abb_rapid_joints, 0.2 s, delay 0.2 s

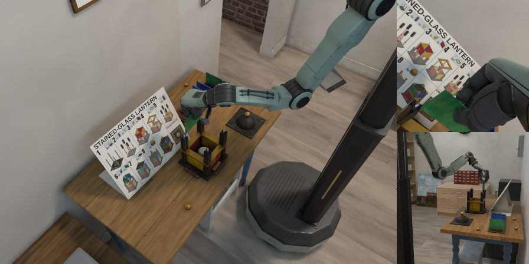R joints -58 21 97 -40 -96 44, 491 412 279, 10 -14 -99, 99 -1 10, 0, tips 19 48 148, 30 64 150, 8 65 149, -14 51 68. Torso joints 822. Base. Camera -16 1113 1285, 34 -51 -79, -82 -57 1
MoveAbsJ [-58.0,20.9,96.7,-39.7,-96.0,44.1], vmax, fine, tool0;
g_MoveTo 0.0;
Set_thumb [19.4,47.8,148.3];
Set_index [30.1,64.4,149.5];
Set_middle [7.8,64.8,149.4];
Set_ring [-13.8,51.4,67.7];
Set_torso [822.1];
Set_base [0.0,0.0,0.0];

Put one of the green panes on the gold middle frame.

MoveAbsJ [-58.0,20.4,95.8,-39.6,-94.8,45.1], vmax, fine, tool0;
Set_thumb [20.7,65.1,142.2];
Set_index [28.5,56.3,146.7];
Set_middle [7.2,56.7,145.6];
Set_ring [-13.8,51.4,67.6];
